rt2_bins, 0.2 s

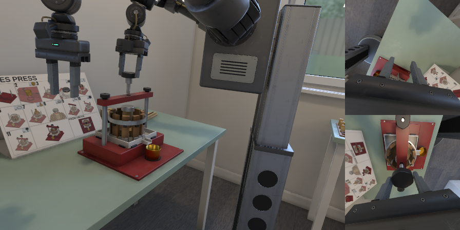R 418 30 1073, 1 17 -99, -100 4 0, 55. L 429 370 1054, 0 0 -100, 100 2 0, 44. Base. Camera 47 844 1174, 22 -94 -27, -96 -25 9

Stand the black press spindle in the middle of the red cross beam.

0 128 127 125 128 128 128 150 128 128 128 128 128 128 153 128 128 128
